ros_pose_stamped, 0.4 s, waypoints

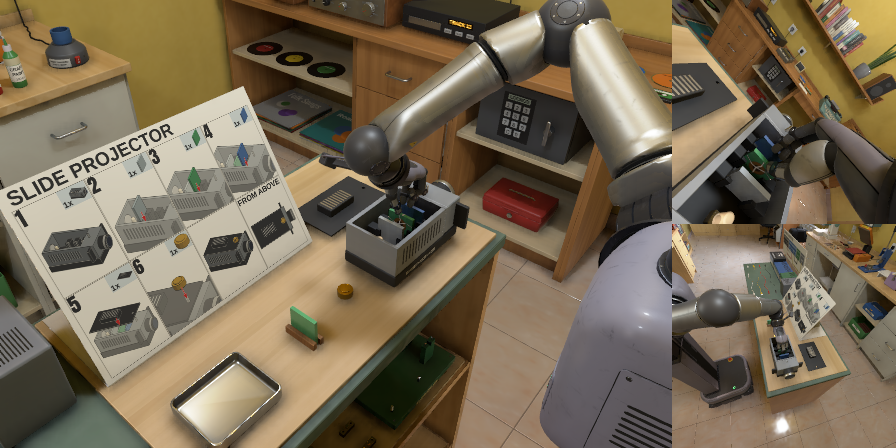R 457 -281 915, -1 -12 -99, -9 -99 12, 12, tips 13 27 105, 20 51 105, 5 52 105, -8 34 56. Base. Camera 101 423 1483, 45 -65 -62, -82 -57 0
pose: {position: {x: 0.4570, y: -0.2808, z: 0.9147}, orientation: {x: 0.997, y: -0.047, z: -0.004, w: 0.061}}
gripper: {position: 0.0115}
thumb: {thumb_x: 0.0128, thumb_y: 0.0274, thumb_z: 0.1045}
index: {index_x: 0.0198, index_y: 0.0510, index_z: 0.1053}
middle: {middle_x: 0.0050, middle_y: 0.0519, middle_z: 0.1050}
ring: {ring_x: -0.0084, ring_y: 0.0338, ring_z: 0.0557}
base: {forward: 0.0000, left: 0.0000, turn_left: 0.000}

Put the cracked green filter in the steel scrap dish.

pose: {position: {x: 0.4572, y: -0.2795, z: 0.8946}, orientation: {x: 0.997, y: -0.047, z: -0.005, w: 0.061}}
gripper: {position: 0.0038}
thumb: {thumb_x: 0.0128, thumb_y: 0.0319, thumb_z: 0.1045}
index: {index_x: 0.0198, index_y: 0.0470, index_z: 0.1053}
middle: {middle_x: 0.0050, middle_y: 0.0479, middle_z: 0.1050}
ring: {ring_x: -0.0083, ring_y: 0.0337, ring_z: 0.0550}
base: {forward: 0.0000, left: -0.0002, turn_left: 0.000}
